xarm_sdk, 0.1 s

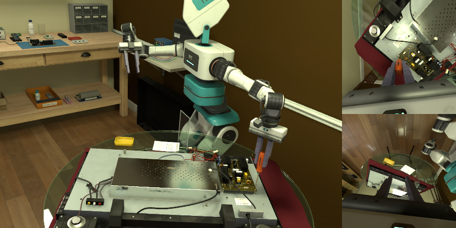R 480 -42 338, 0 57 -82, -100 -1 0, 46. L 181 811 218, 0 0 -100, 51 -86 0, 23. Base. Camera 923 1664 888, -34 -84 -42, -94 35 6
right.set_servo_cartesian([479.9, -42.3, 337.6, 180.0, 34.9, -89.6])
right.set_gripper_position(302)
left.set_servo_cartesian([181.4, 810.9, 218.3, -180.0, 0.1, 30.8])
left.set_gripper_position(150)
base.move(0.0, 0.0, 0.0)

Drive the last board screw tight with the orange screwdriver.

right.set_servo_cartesian([479.9, -42.5, 337.5, 180.0, 34.9, -89.6])
left.set_servo_cartesian([181.6, 810.9, 218.5, -180.0, 0.1, 57.8])
left.set_gripper_position(2)
